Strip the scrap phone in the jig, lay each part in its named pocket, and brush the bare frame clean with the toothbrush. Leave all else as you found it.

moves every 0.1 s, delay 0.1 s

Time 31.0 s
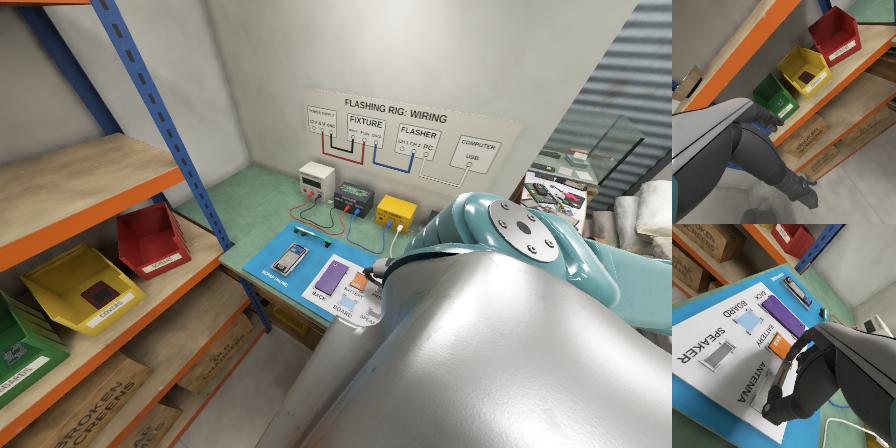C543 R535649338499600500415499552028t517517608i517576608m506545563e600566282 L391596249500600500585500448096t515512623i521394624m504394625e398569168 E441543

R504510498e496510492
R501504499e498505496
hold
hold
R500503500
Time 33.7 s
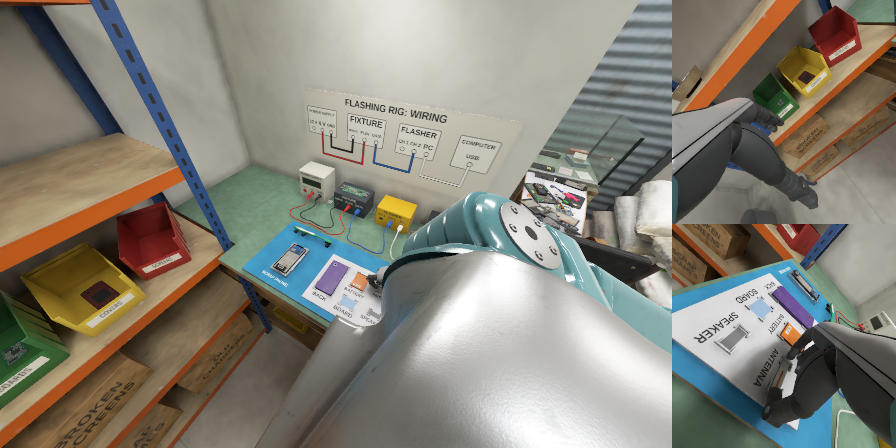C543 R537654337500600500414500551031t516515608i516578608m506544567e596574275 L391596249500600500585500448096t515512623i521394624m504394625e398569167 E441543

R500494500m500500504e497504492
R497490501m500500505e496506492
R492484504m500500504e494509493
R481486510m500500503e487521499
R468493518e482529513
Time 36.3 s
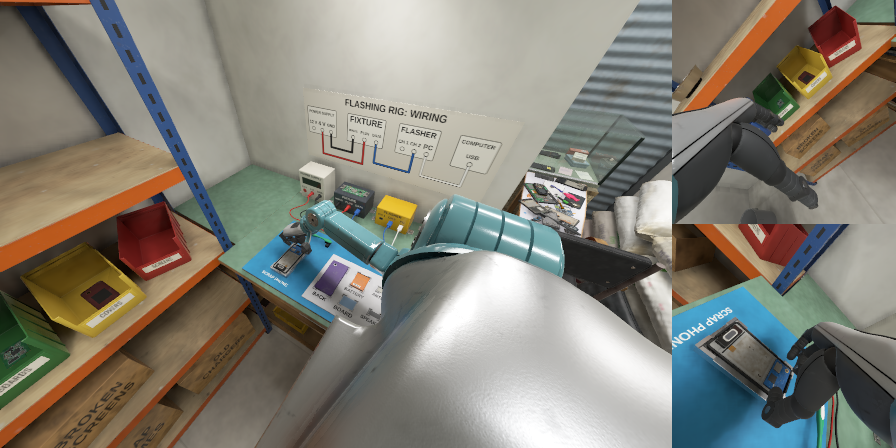C543 R464650377500600500414500551031t516515607i516578608m506543574e539603318 L391596249500600500585500448096t515512623i521394624m504394625e398569167 E441543

R500510501
R500508501
R500505500
hold
hold
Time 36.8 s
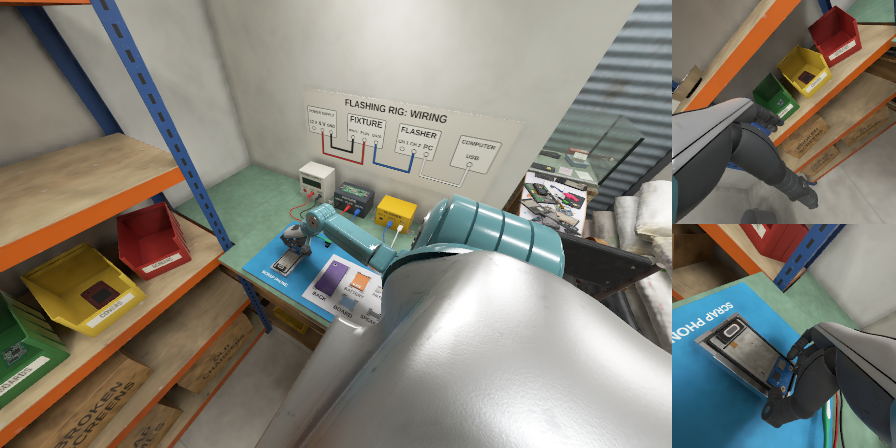C543 R464653378500600500415500552031t516515607i516578608m506543574e538603318 L391596249500600500585500448096t515512623i521394624m504394625e398569168 E441543

hold
Rt500506499i500495500
Rt501509500i501493500
Rt500502500i500498500m500500499
Rt500501500i501498499m500500497
Ri500498499
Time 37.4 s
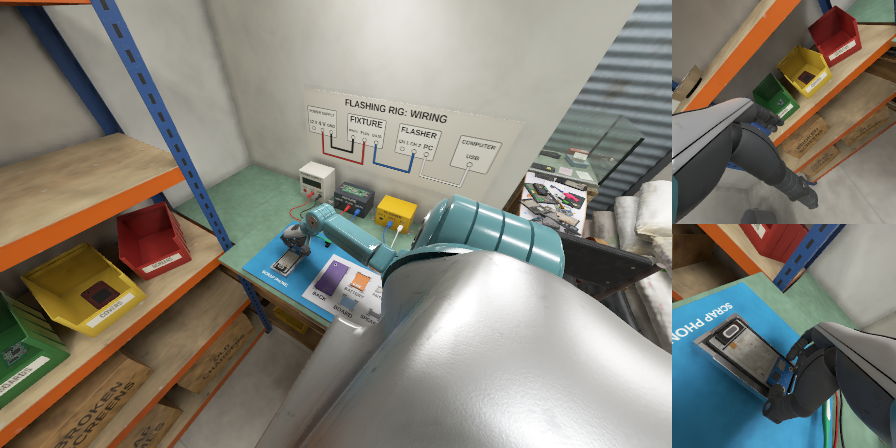C543 R464653378500600500415500552026t516519607i516577608m506543573e538603318 L391596249500600500585500448096t515512623i521394624m504394625e398569167 E441543

Rt500503499i501495499m500500497
Rm500500497
Rm500500497
Rm500500497
Rm500500497
Rm500500497
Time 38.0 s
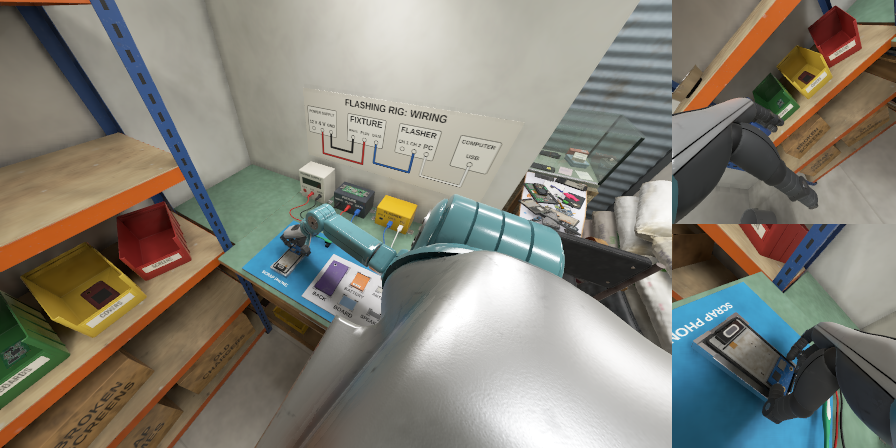C543 R464653378499600500415499552026t516519607i516577608m506544568e538603318 L391596249500600500585500448096t515512623i521394624m504394625e398569167 E441543

hold
Rm500501498
hold
R501500499
R501499499
R500496500t500503499
R500493500t500503499i500497499
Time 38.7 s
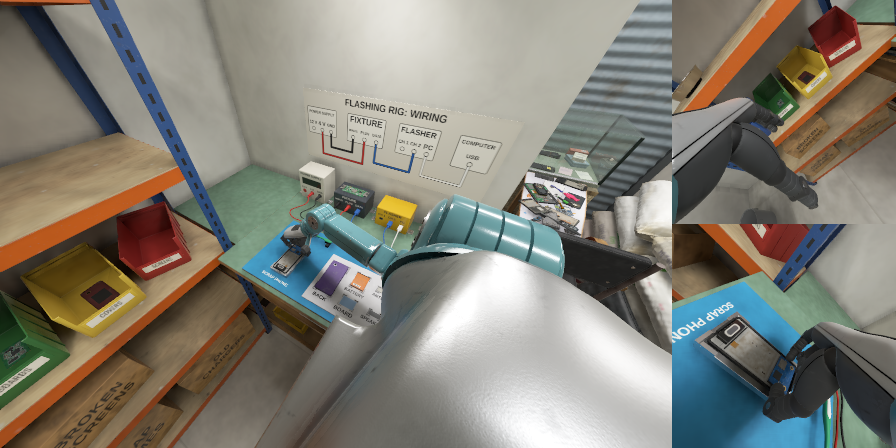C543 R464653377500600500415500552024t516520607i517574607m506545564e539603318 L391596249500600500585500448096t515512623i521394624m504394625e398569167 E441543

R500491500
R504491495
R512490487
R522493476
R531497466
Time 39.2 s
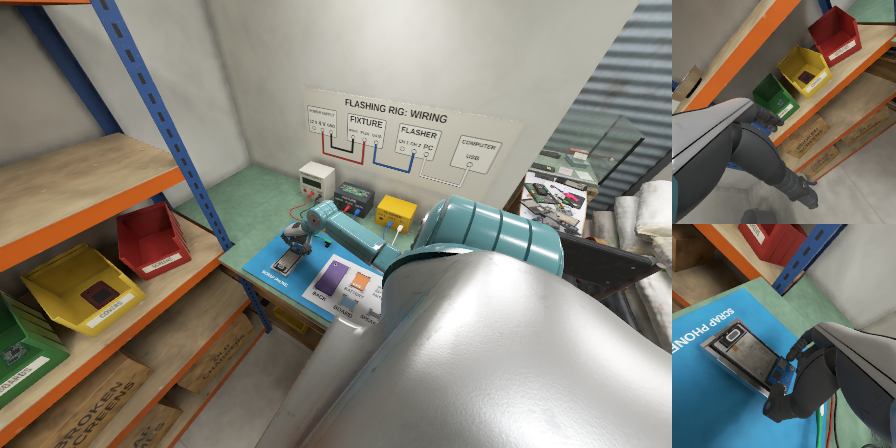C543 R467648375500600500415500552024t516520606i516574607m506545564e542603317 L391596249500600500585500448096t515512623i521394624m504394625e398569167 E441543

R536500460
R538500458
R538500458e539496460
R537501458
R537501458
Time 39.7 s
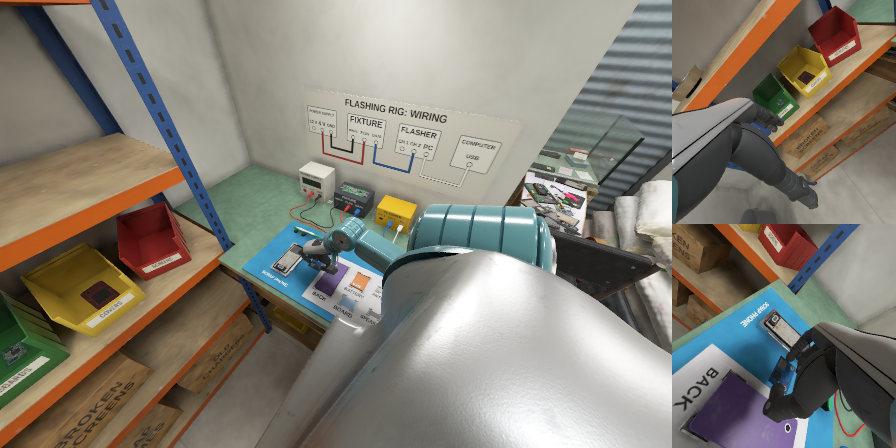C543 R485648354500600500415499552024t516520606i516574607m506545564e563603299 L391596249500600500585500448096t515512623i521394624m504394625e398569167 E441543

R538501459
R536501461
R531503465500499500500
R523507474
R514513485
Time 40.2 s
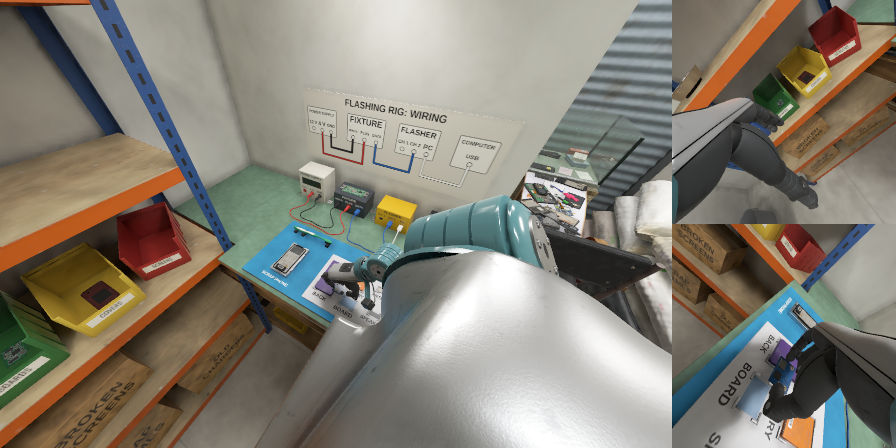C543 R505649332499600501414499552024t516520606i516574607m506545564e583592275 L391596249500600500585500448096t515512623i521394624m504394625e398569167 E441543

R506514493
R502508498
hold
hold
R500504500
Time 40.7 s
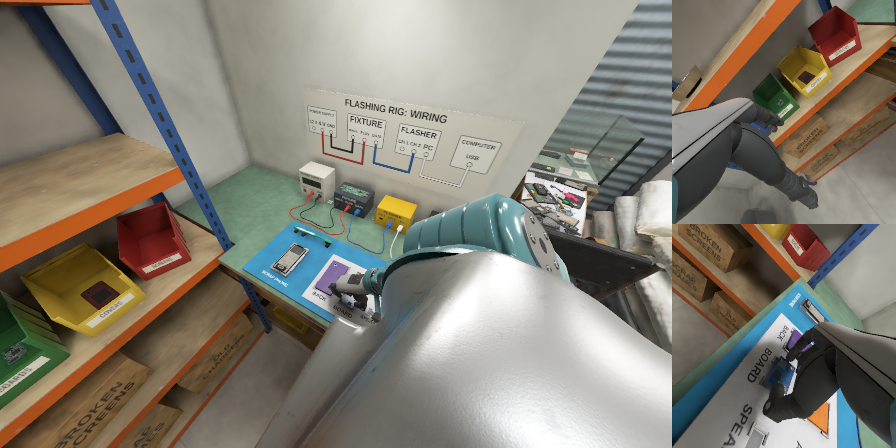C543 R508653329500600500414499551024t516520606i516574607m506545564e583591273 L391596249500600500585500448096t515512623i521394624m504394625e398569167 E441543

R500507499500499500500
R500507499
R501506500
hold
hold
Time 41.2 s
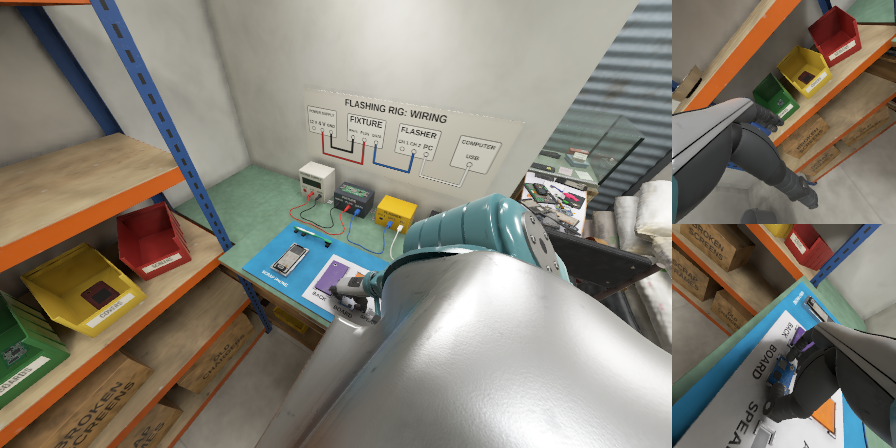C543 R508656329500600500414500551024t516520606i516574607m506545564e583591273 L391596249500600500585500448096t515512623i521394624m504394625e398569167 E441543

hold
Rt500502500i500498500
Rt500499500i500499500
Rt499499500i500501500
Rt498498501i500502500
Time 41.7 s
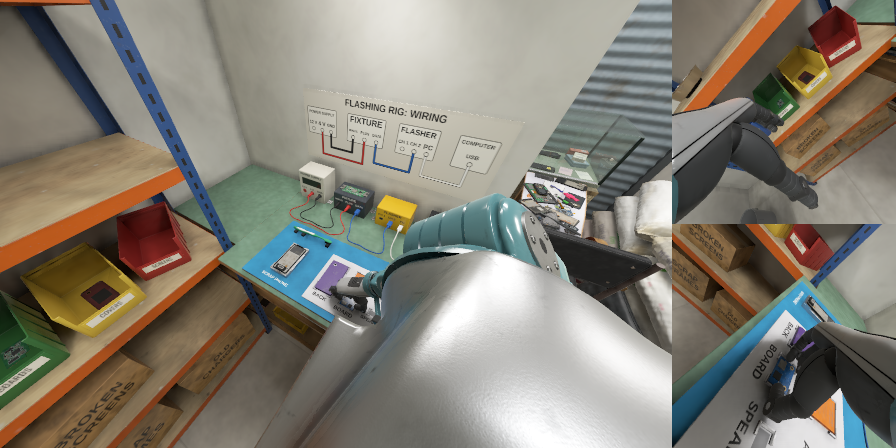C543 R508656329500600500414499551025t516520606i516574608m506545564e583591273 L391596249500600500585500448096t515512623i521394624m504394625e398569167 E441543

Rt500498500i500503500
Rm500499504
Rt501499500m500499507
Rt500499500m500499507
R500499500m500500505
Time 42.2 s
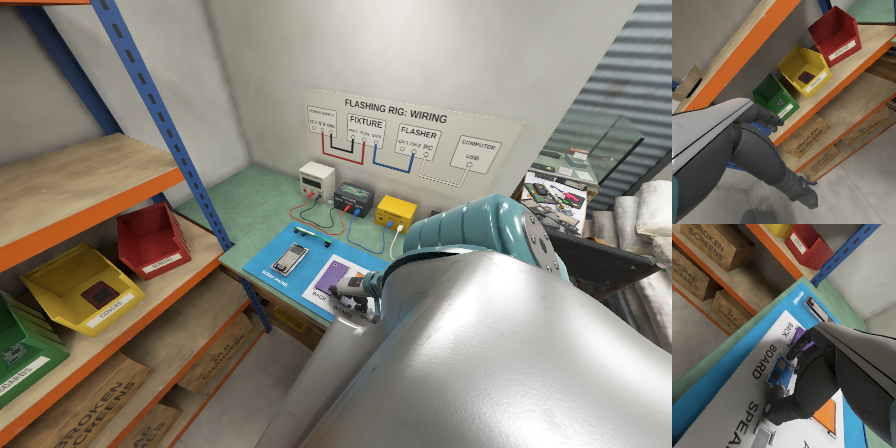C543 R508656329500600500414499551028t516517607i516577608m506543570e583591273 L391596249500600500585500448096t515512623i521394624m504394625e398569167 E441543

Rm500500503
R500497500m500500502
R500494500
R498488501
R494482504
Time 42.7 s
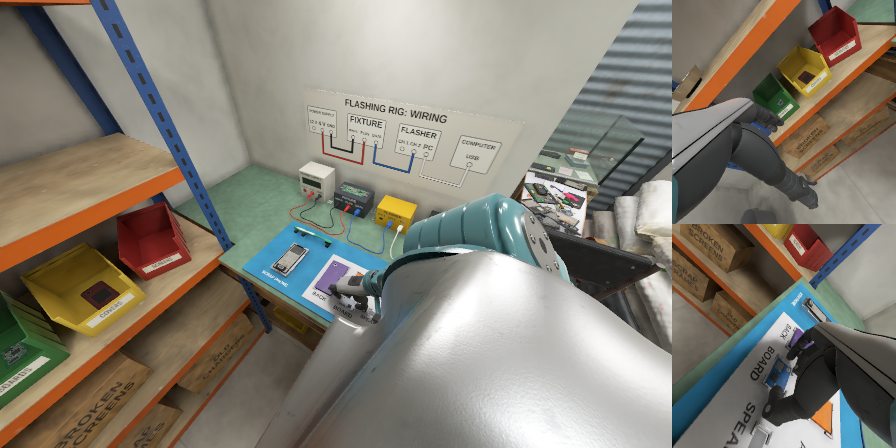C543 R508654329500600500414499551028t516517607i516577608m506543574e583591273 L391596249500600500585500448096t515512623i521394624m504394625e398569167 E441543

R482483510e489512511
R467491517e475525521
R457497523m500500501e464530529
R453500526
R452500526
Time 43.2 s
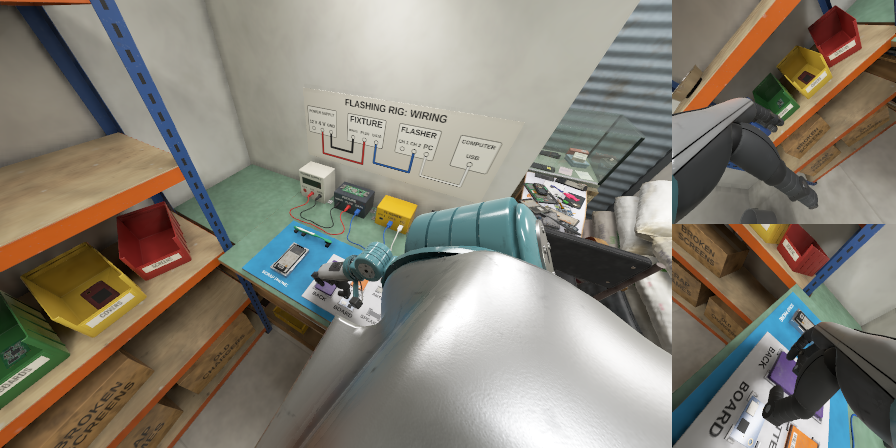C543 R493648337500600500414500551028t516517607i516577608m506543574e575599281 L391596249500600500585500448096t515512623i521394624m504394625e398569167 E441543

R451500525500501500500
R451499526
R451499526
R453500525
R456500524500501500500
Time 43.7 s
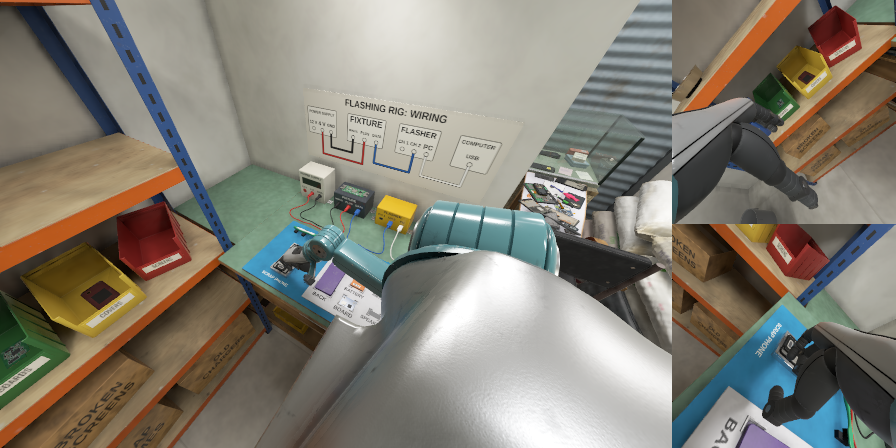C543 R465648352500600500414500551028t516517607i516577608m506543575e545609302 L391596249500600500585500448096t515512623i521394624m504394625e398569167 E441543

R464502519
R475506513
R486507507
hold
hold
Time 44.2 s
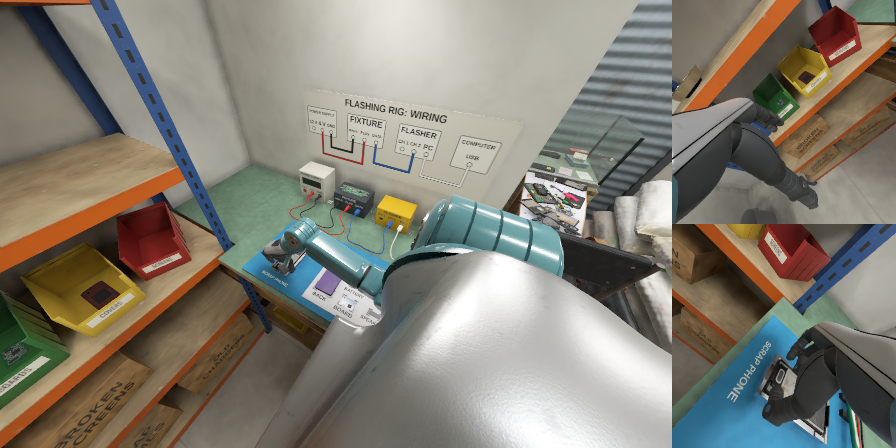C543 R453650359500600500415500552028t516517607i516577608m506543575e533609308 L391596249500600500585500448096t515512623i521394624m504394625e398569167 E441543

hold
hold
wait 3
R500503500t500501500i500499500
R500509500t500504499i500496499m500500497
R500510499t500501500i500499500m500500499
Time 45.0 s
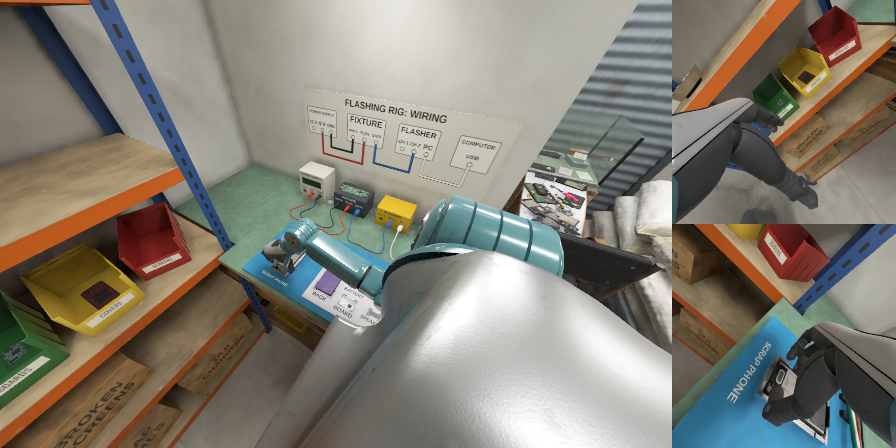C543 R453651358500600500415500552028t516517607i516577608m506543575e533609307 L391596249500600500585500448096t515512623i521394624m504394625e398569167 E441543

R500506500m500501500
R500503500m500500502
Rm500500501
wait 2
Rt501505500i500495501
Rt502511500i501490501
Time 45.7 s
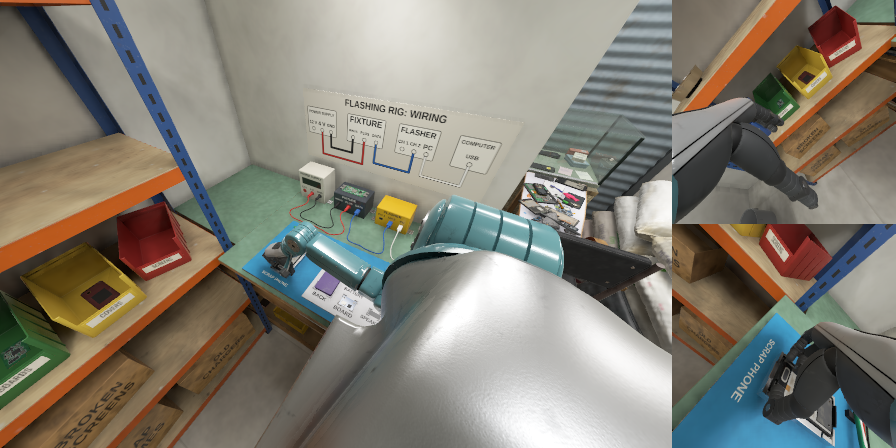C543 R453653358500600500415500552025t516519606i517574607m506543574e533609307 L391596249500600500585500448096t515512623i521394624m504394625e398569167 E441543

Rt500502500i500499500
R501502500t500502499i500498499m500500497
hold
Rm500500497
Rt500502500i500497500m500500497
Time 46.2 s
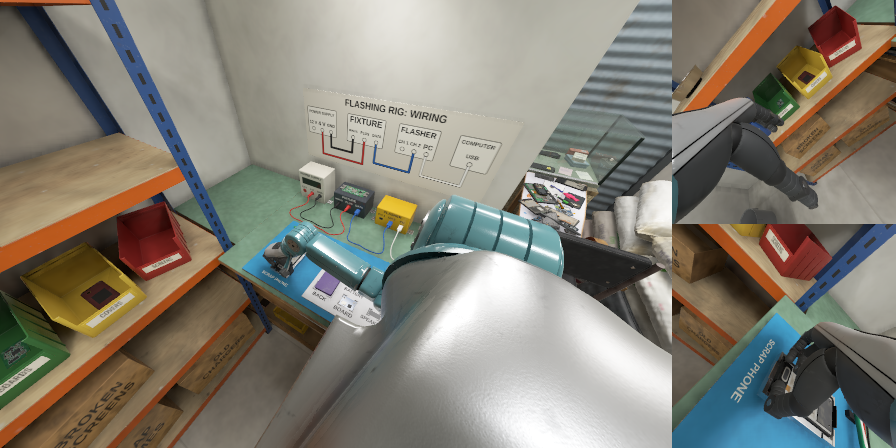C543 R453653358500600500415500552019t517523606i517571607m506543572e533609307 L391596249500600500585500448096t515512623i521394624m504394625e398569167 E441543

Rm500500497
Rt500503500m500500497
R501501500i500497500m500500497
R501500500
R501499500i501496499
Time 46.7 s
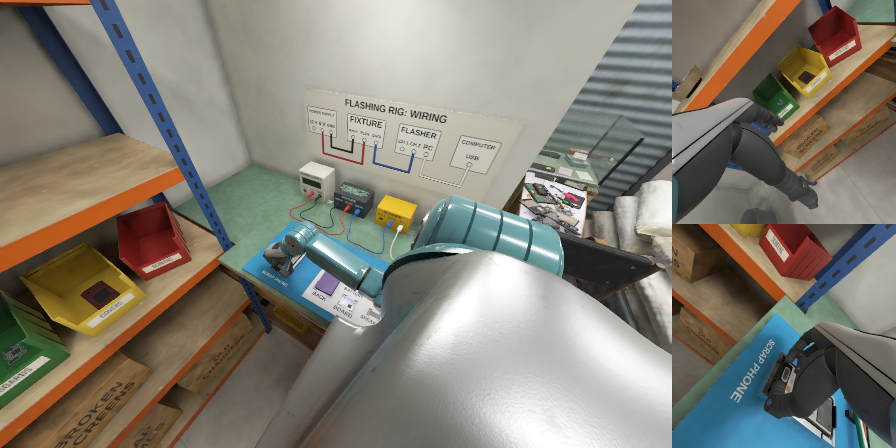C543 R453653358500600500415500552018t516524606i517570607m506544567e533609307 L391596249500600500585500448096t515512623i521394624m504394625e398569167 E441543

R501497500
R500494500t501504499
R499491500t501505499i501495499m500501499
R504490498t501505498m500501498
R514490493
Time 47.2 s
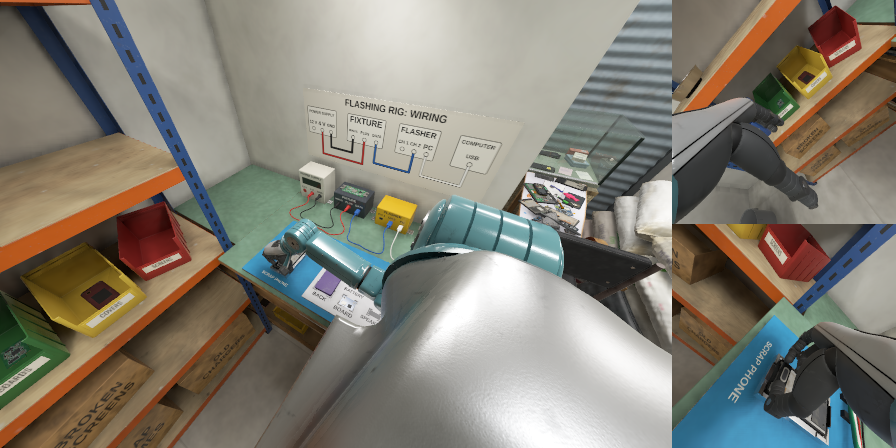C543 R454650358500600500415500552019t517523607i518570608m506544566e534609307 L391596249500600500585500448096t515512623i521394624m504394625e398569167 E441543

R525492486t500506498i500495498m500501497
R537496480
R545499477
R547500476
R547501475
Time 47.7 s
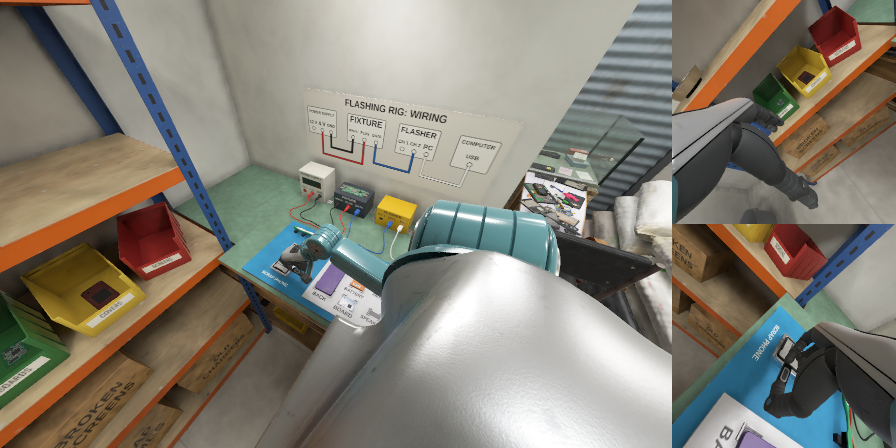C543 R473648348500600500415500552019t517524607i517570608m506545563e554608298 L391596249500600500585500448096t515512623i521394624m504394625e398569167 E441543

R547501475e544487470
R547500476e542483468
R546500476e541478468
R546500475e540473468
R547501475500499500500e538468468
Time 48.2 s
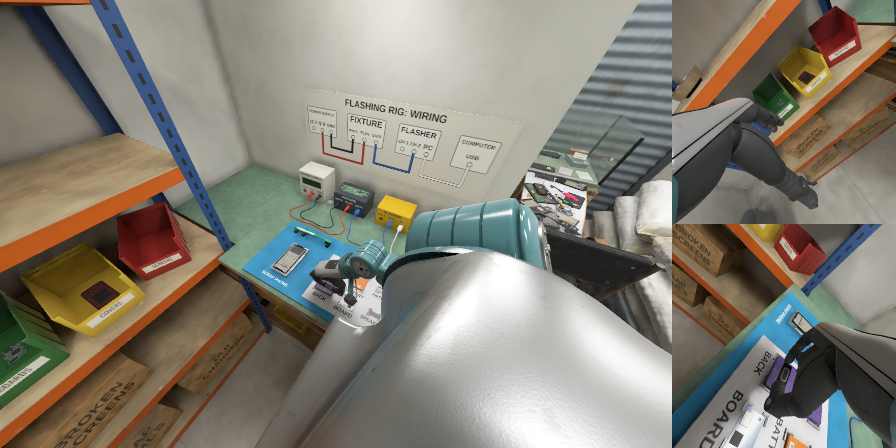C543 R498647334500600500415500552019t517524607i517570608m506545563e577597280 L391596249500600500585500448096t515512623i521394624m504394625e398569167 E441543

R547501475e535464468
R547500476
R543501477
R538503480
R529507485
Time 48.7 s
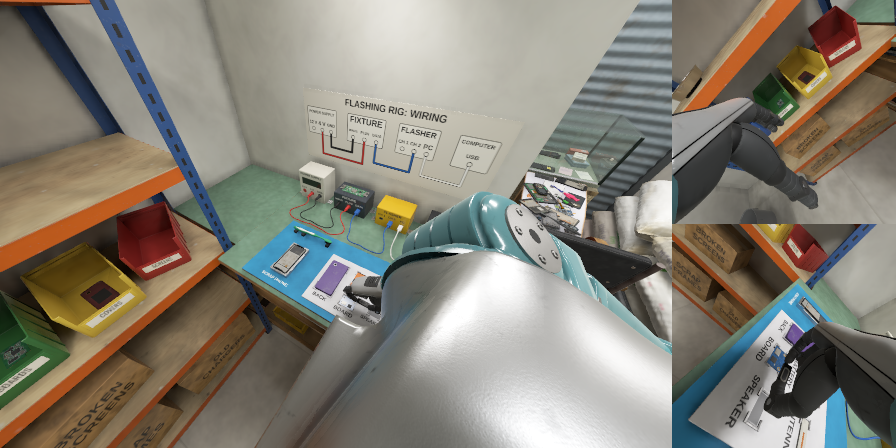C543 R519648323500600500414499551019t517524607i517570608m506545563e591580268 L391596249500600500585500448096t515512623i521394624m504394625e398569167 E441543

R518512491
R508512496
hold
R500502500
hold
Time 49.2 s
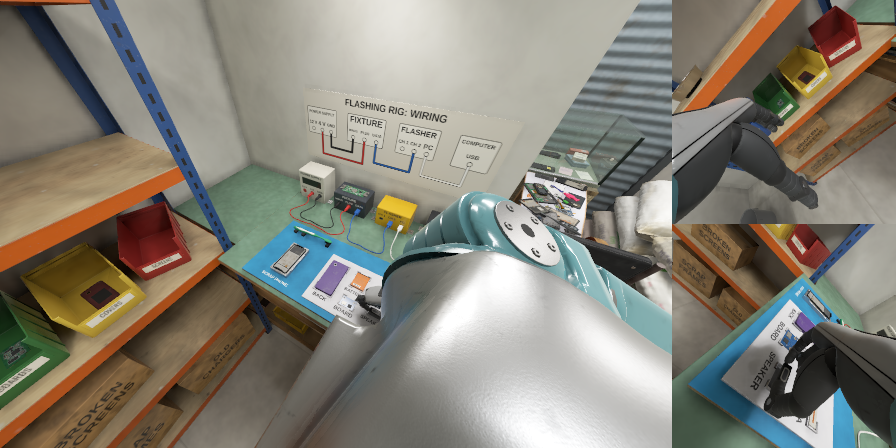C543 R526652319500600500414500551019t517524607i517570608m506545563e595572265 L391596249500600500585500448096t515512623i521394624m504394625e398569167 E441543

hold
R500503499
R500507498
R500508498
R500506499
R500503500
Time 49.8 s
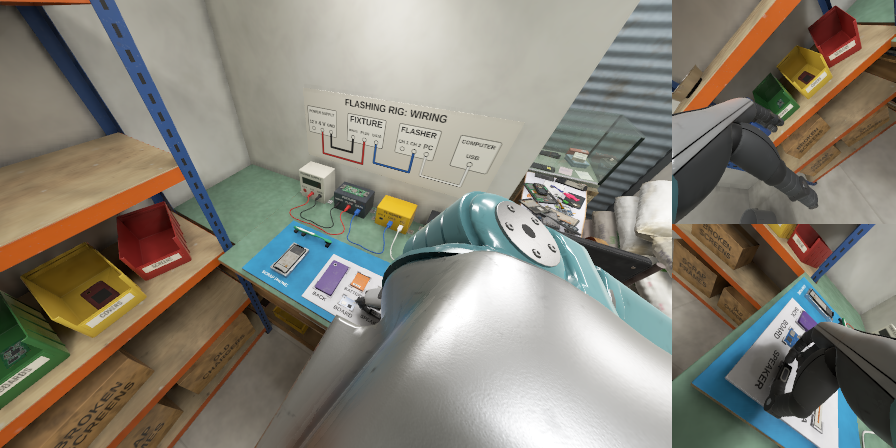C543 R526654319500600500414500551019t517524607i517570608m506545563e594574264 L391596249500600500585500448096t515512623i521394624m504394625e398569167 E441543

hold
hold
R499500500
R499499500
R499500500
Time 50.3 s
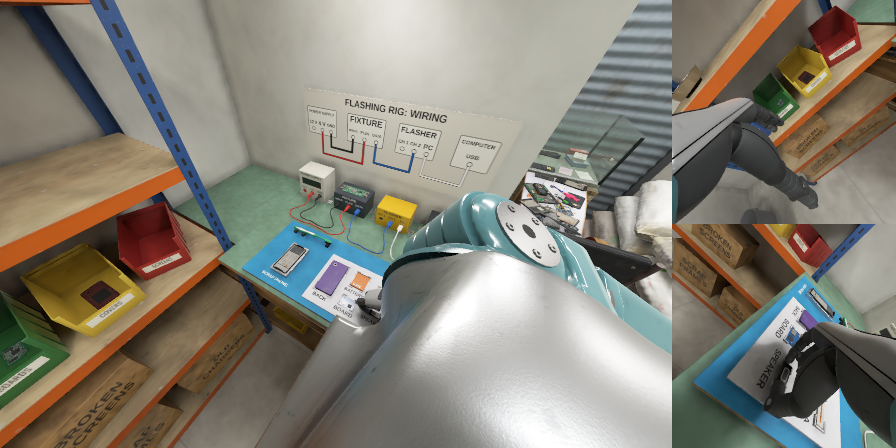C543 R526655319500600500414500551019t517524607i517570608m506545563e594574265 L391596249500600500585500448096t515512623i521394624m504394625e398569167 E441543

R500502500
R500502500
hold
hold
R500500500
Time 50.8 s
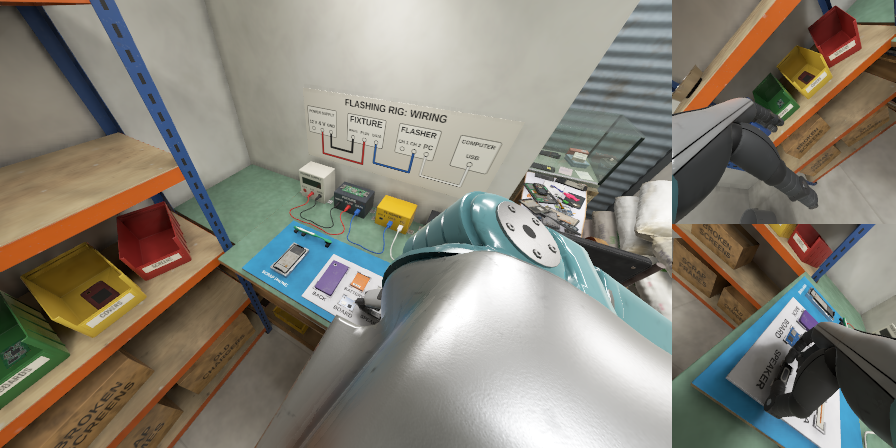C543 R526655319500600500414500551019t517523607i517570607m506545563e594574265 L391596249500600500585500448096t515512623i521394624m504394625e398569167 E441543

hold
hold
hold
Rt500503499i500497499
Rt500501500i500499500
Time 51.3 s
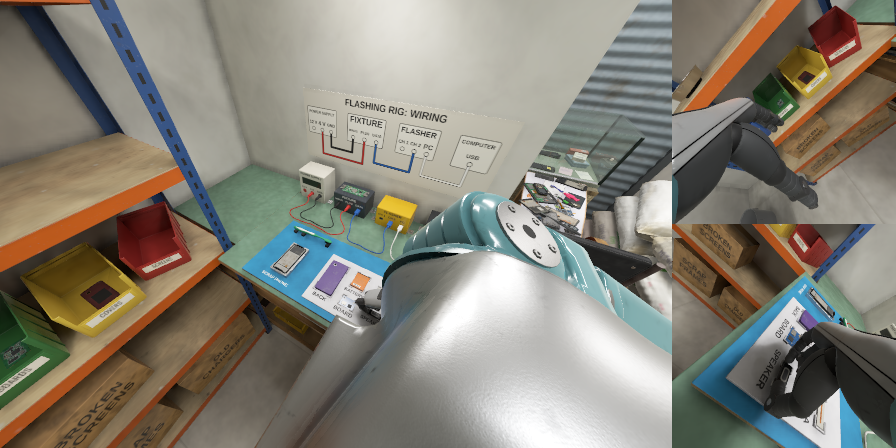C543 R526655319500600500414500551019t517524607i517570607m506545563e594574265 L391596249500600500585500448096t515512623i521394624m504394625e398569167 E441543

Rt500499500i500501500
Rt500498500i500502500
Rt500497500i500503500
Rm500499504
Rm500498507
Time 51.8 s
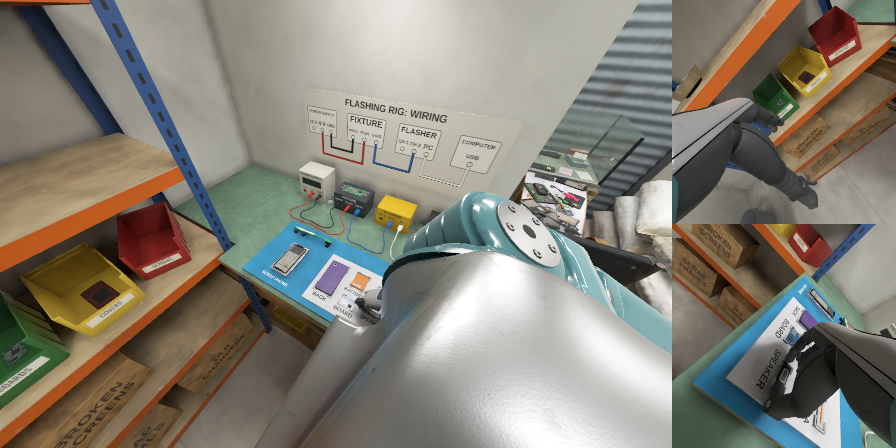C543 R526655319500600500414500551023t516521607i517573608m506545564e594574265 L391596249500600500585500448096t515512623i521394624m504394625e398569167 E441543

Rm500498507
Rm500499507
R500499499m500500505
R500497499
R500494500
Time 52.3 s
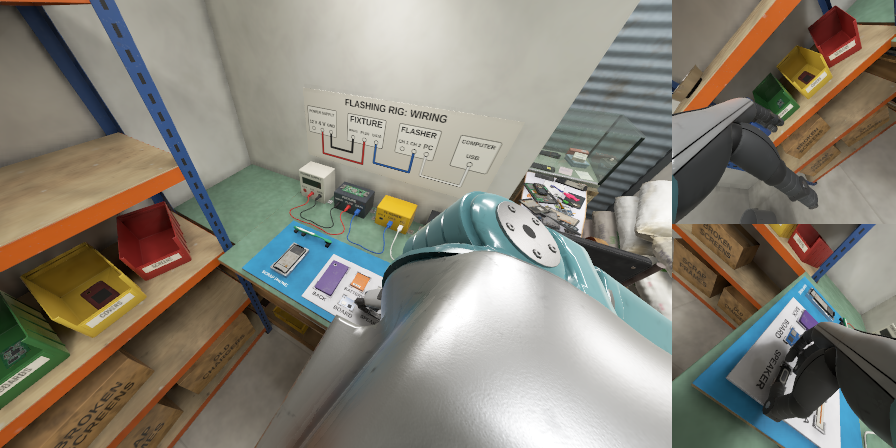C543 R526654319500600500414500551023t517520607i517573608m506543573e594574265 L391596249500600500585500448096t515512623i521394624m504394625e398569167 E441543

R500491500
R500488500
R500486500
R501485500
R500486500
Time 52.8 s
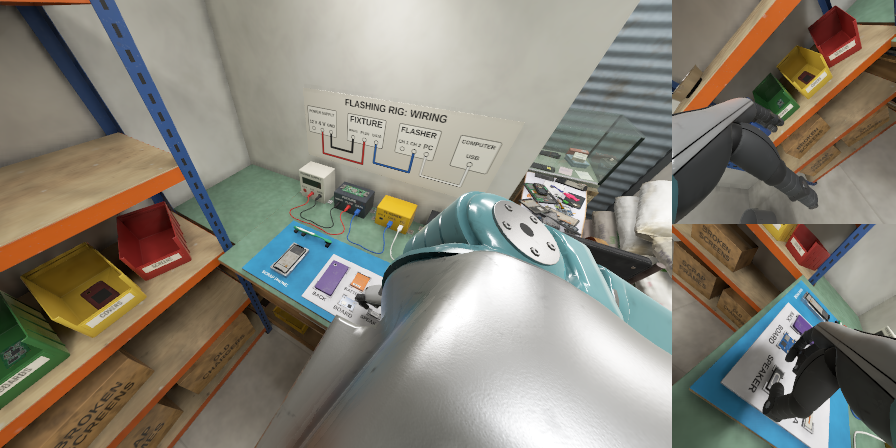C543 R526648319500600500414500551023t517520607i517573608m506543574e596571264 L391596249500600500585500448096t515512623i521394624m504394625e398569167 E441543

hold
hold
R500500500
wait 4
R499500501
hold
R500500500
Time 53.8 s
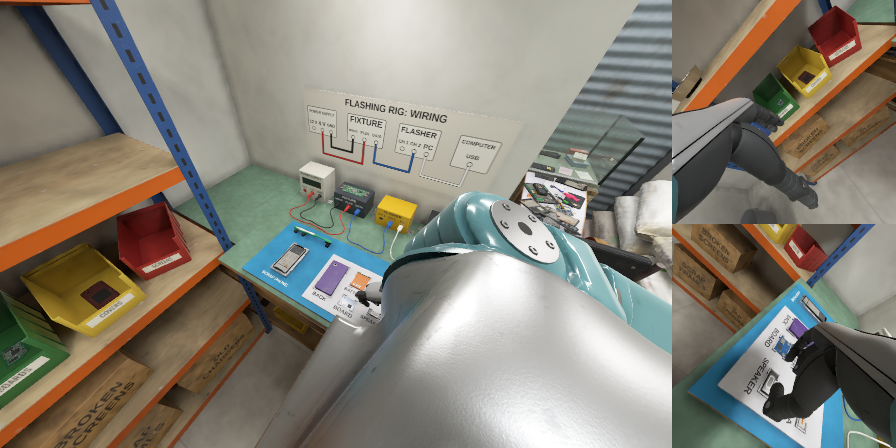C543 R526646319500600500414500551023t517520607i517573608m506543574e596569264 L391596249500600500585500448096t515512623i521394624m504394625e398569167 E441543

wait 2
Rt500499502i499503504m500500503
Rt501492511i499511513m499502518
Rt502481517i502523517m498522541
Rt500472514i504524512m498545545
Rt499477506i505519503m499554532
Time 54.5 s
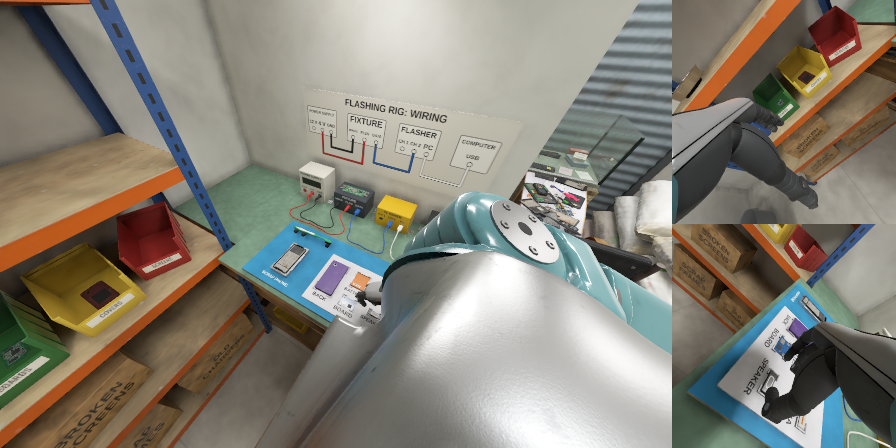C543 R526646319500600500414500551038t518512618i516586621m505546594e596569264 L391596249500600500585500448096t515512623i521394624m504394625e398569167 E441543

Rt497486500i503510499m500544512
Rt498494498m500524501
hold
R500500501t500502500i500495501m500500499
R497500505500504500500t500507501i500489501m500492500
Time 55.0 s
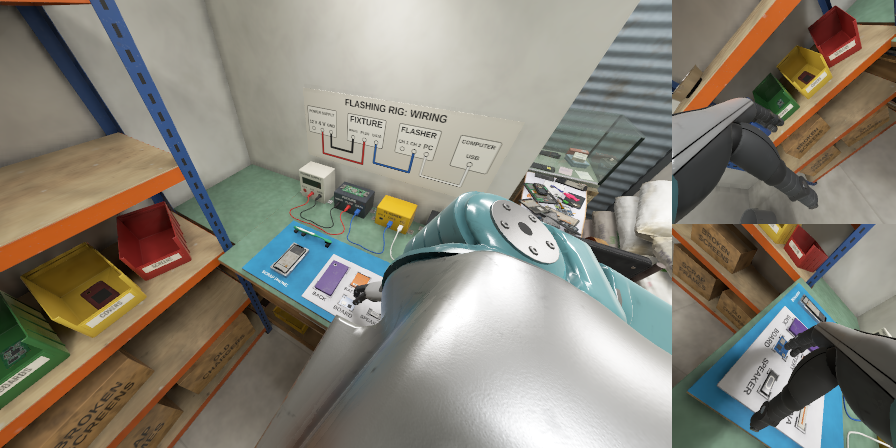C543 R526646319500600500414500551096t515489623i521606624m504605625e596569264 L391596249500600500585500448096t515512623i521394624m504394625e398569167 E441543

R494499512500508500500t500513501i500488501m500487500
R490499519500513500500t500516501i501488500m500488500
R488499525500516500500t499514500i501488500m500488500
R486498528500518500500t499513500i500488500m500488500
R486498529500519500500t500514500i500488500m500488500e470537502
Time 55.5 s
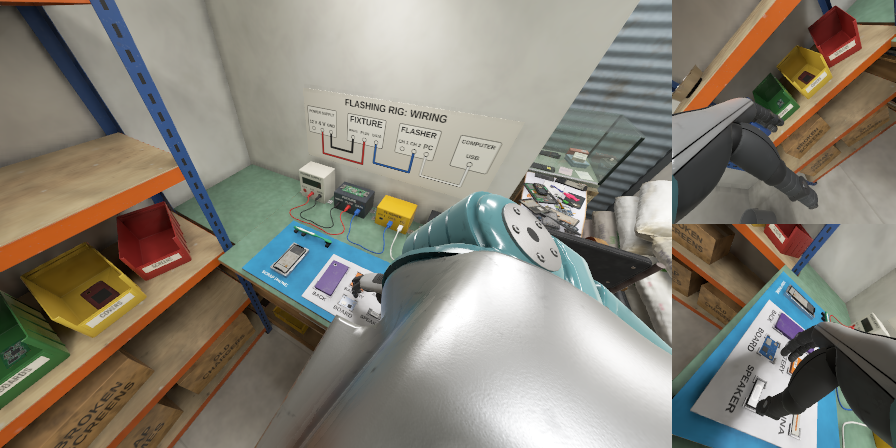C543 R521645328500600500426500568066t515507624i521586625m504589625e586585261 L391596249500600500585500448096t515512623i521394624m504394625e398569167 E441543

R486498529500519500500t500513500i500488500m500488500e475531512
R486498529500519499500t500510500i500488500m500488500e481525521
R485498529500519499500t500509500i500493500m500488500e483521526
R485499529500519500500t500502500i500495500m500495500e483519528
R485499528501519500500t500502500i500497500m500496500e481518528
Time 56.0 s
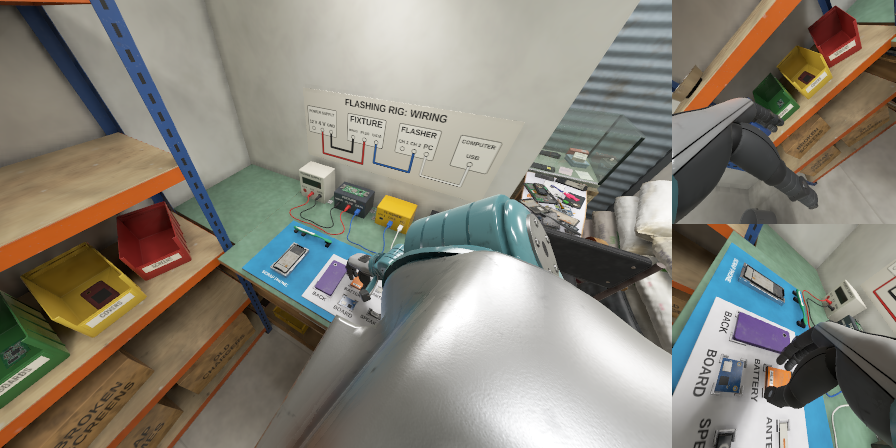C543 R514644342500600499452501587034t515522624i521571625m504571625e577596269 L391596249500600500585500448096t515512623i521394624m504394625e398569167 E441543

R486498529501519500500t500499500i500499500m500499500e473520524
R486497529500519500500t500504499i500497499m500498499e467521522
R486498528500519500500t500503500i500499500m500499500e467518524
R486499528500519500500t500503500i500498500m500499500e465515524
R486499529500519500500t500499500i500501500
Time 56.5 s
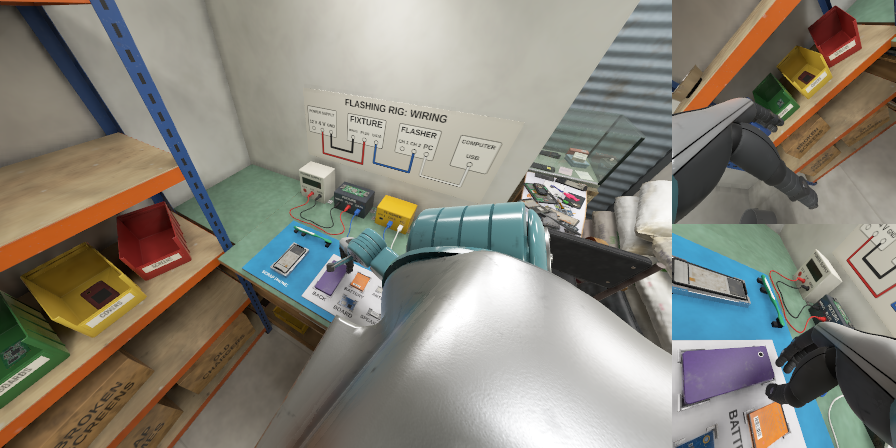C543 R507643357500600500485500599027t515526624i521567625m504568625e563606282 L391596249500600500585500448096t515512623i521394624m504394625e398569167 E441543

R485498529500519500500t500500501i500500501
R485498528500518499500t500500501i500501500
R485498528501518499500t500501500
R486498529501519500500
R486499528500519500500
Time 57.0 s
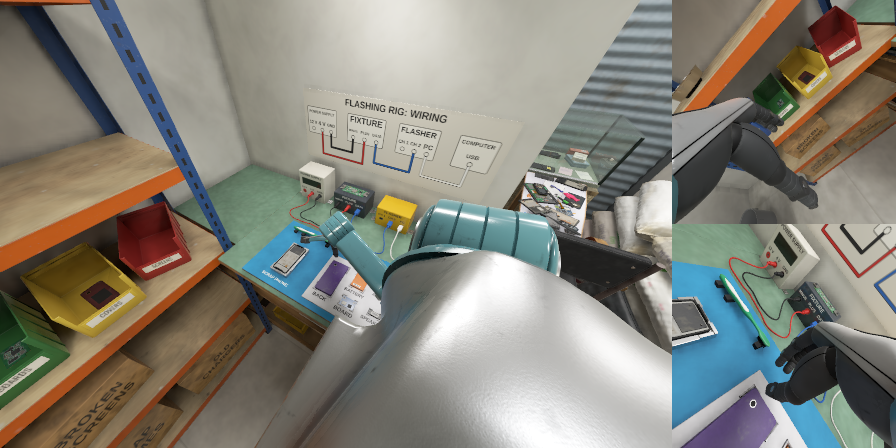C543 R499643374500600500523500597026t515526625i521568625m504567625e537612297 L391596249500600500585500448096t515512623i521394624m504394625e398569167 E441543

R486499527500519500500
R489499521501516500500
R493500514501513500500
R495505510500508500500
R495509509
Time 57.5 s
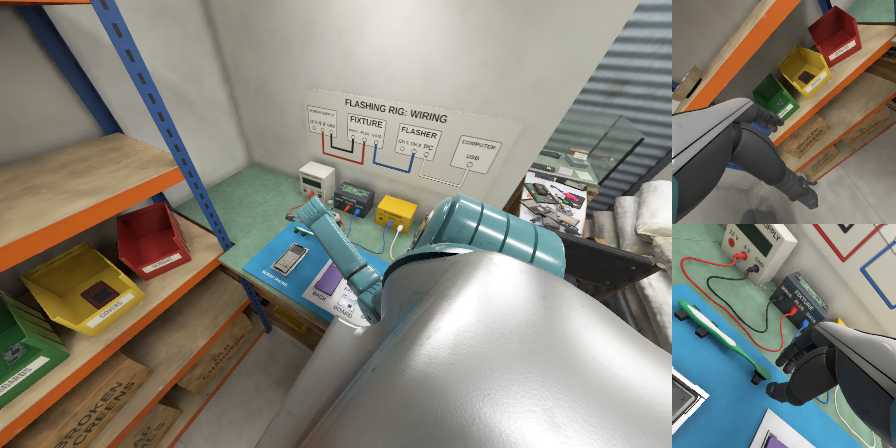C543 R493642385500600500549500587026t515527624i521568625m504567625e524609305 L391596249500600500585500448096t515512623i521394624m504394625e398569167 E441543

R497507507
R499503503
hold
hold
R501505500
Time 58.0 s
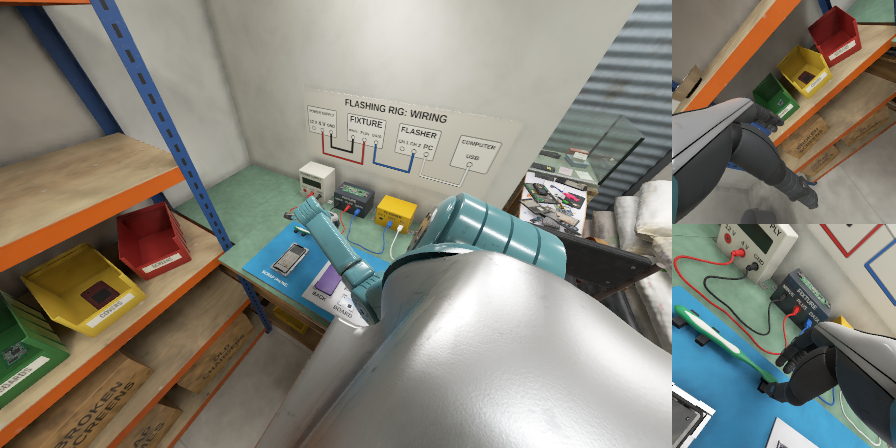C543 R492645388500600500552501586026t515527624i521568625m504567625e521609307 L391596249500600500585500448096t515512623i521394624m504394625e398569167 E441543

R501510500500499499500
R501511500
R500509500
R500505500
hold
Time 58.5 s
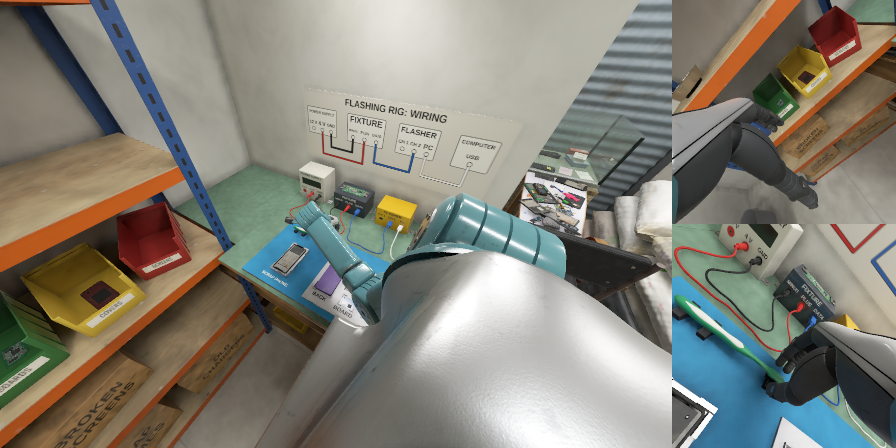C543 R492649388501600500551500586026t515527624i521568625m504567625e522609307 L391596249500600500585500448096t515512623i521394624m504394625e398569167 E441543

hold
Rt500503500i500498500m500498500
Rt500505500i500492500m500496500
Ri500493500m500496500
Rt500504500m500495500
Rt500504500i500496500m500495500
Rt500502500i500499500m500498500
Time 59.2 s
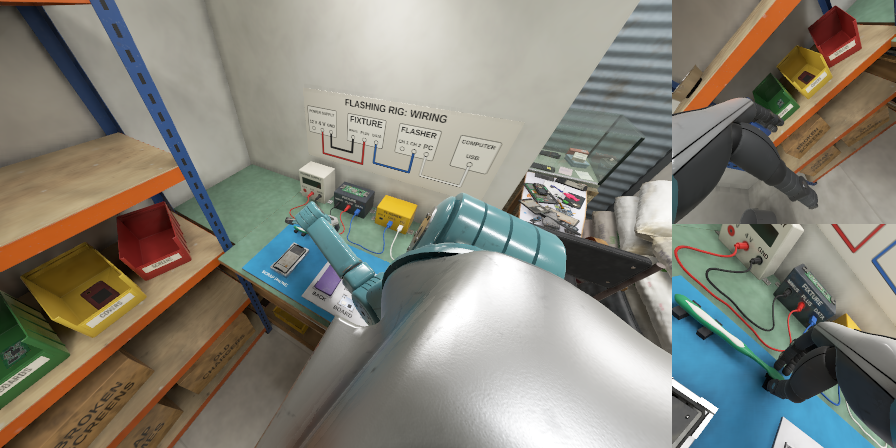C543 R492649388501600500551500586015t515531624i521561625m504563625e522609307 L391596249500600500585500448096t515512623i521394624m504394625e398569167 E441543

Rt501512496i499492497m500497498
Rt503527488i499482492m500492496
Rt505537481i499475488m500488494
R500499500t505536481i499475488m501488495
R500497500t505536480i499474487m501487494
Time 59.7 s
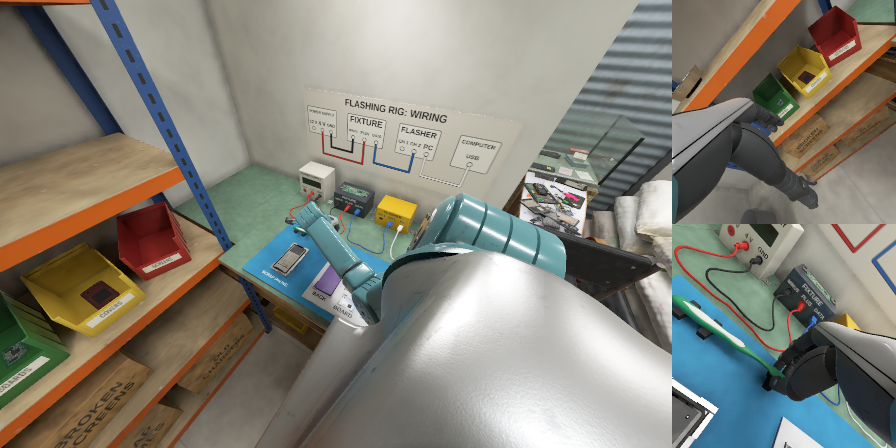C543 R492649388501600500551500586007t515537623i520558625m504559624e522609307 L391596249500600500585500448096t515512623i521394624m504394625e398569167 E441543

R500494500t505534482i500475488m501489495
R500492500t504530485i500478490m500490495
R500491500t503526488i500480492m500491496
R500491500t502523490i500483493m500493497
R500494500t502520492i500484494
